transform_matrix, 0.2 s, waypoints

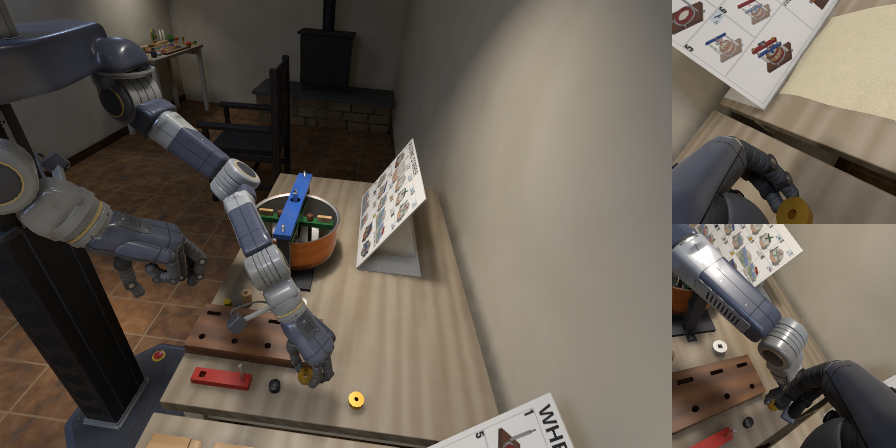R 359 -202 313, 0 1 -100, 82 57 1, 57, tips 15 11 125, 24 83 126, 6 83 126, -10 40 66, -21 39 59. L 572 -159 56, 0 0 -100, -87 48 0, 23, tips 14 -25 124, 24 -65 126, 6 -62 124, -10 -40 61, -21 -39 55. Base. Camera 634 -543 696, -6 82 -57, 99 12 7
right matrix: -0.567 0.824 0.005 0.359 0.824 0.567 0.005 -0.202 0.002 0.007 -1.000 0.313; gripper: 0.057; thumb: 0.015 0.011 0.125; index: 0.024 0.083 0.126; middle: 0.006 0.083 0.126; ring: -0.010 0.040 0.066; little: -0.021 0.039 0.059
left matrix: -0.484 -0.875 -0.004 0.572 -0.875 0.484 -0.002 -0.159 0.003 0.002 -1.000 0.056; gripper: 0.023; thumb: 0.014 -0.025 0.124; index: 0.024 -0.065 0.126; middle: 0.006 -0.062 0.124; ring: -0.010 -0.040 0.061; little: -0.021 -0.039 0.055
base: 0.000 0.000 0.000

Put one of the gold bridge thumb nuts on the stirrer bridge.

right matrix: -0.567 0.824 0.005 0.359 0.824 0.567 0.004 -0.202 0.001 0.006 -1.000 0.313
left matrix: -0.485 -0.875 -0.004 0.572 -0.875 0.485 -0.001 -0.159 0.003 0.002 -1.000 0.056; gripper: 0.008; thumb: 0.016 -0.035 0.122; index: 0.022 -0.057 0.124; middle: 0.006 -0.060 0.123; ring: -0.010 -0.041 0.058; little: -0.021 -0.040 0.053
